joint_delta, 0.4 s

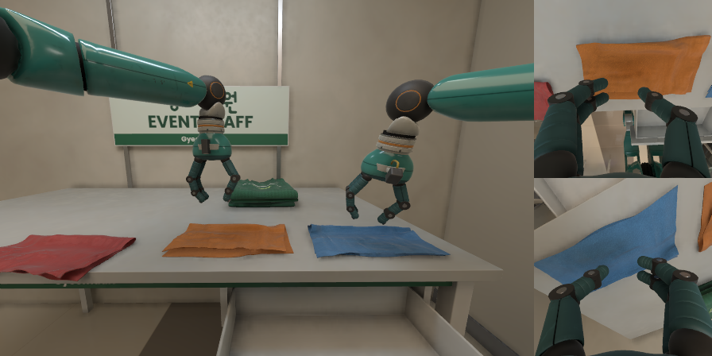R joints 81 64 -53 95 77 -81 -22, 584 -233 880, 24 10 -97, 33 93 17, 39, tips 0 -29 145, 12 28 146, -12 28 146. L joints 104 42 -70 64 -91 92 -51, 621 128 914, 1 0 -100, -9 -100 0, 41, tips 0 30 146, 12 -29 147, -12 -28 147. Torso joints 427. Base. Head 0 9. Camera 195 0 1021, 99 0 -15, 0 -100 0

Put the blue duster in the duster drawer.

R551447471378539427327501t500500500i500501500m500500500 L493474493494491486540501t500500500i500500499m500498500 E499500
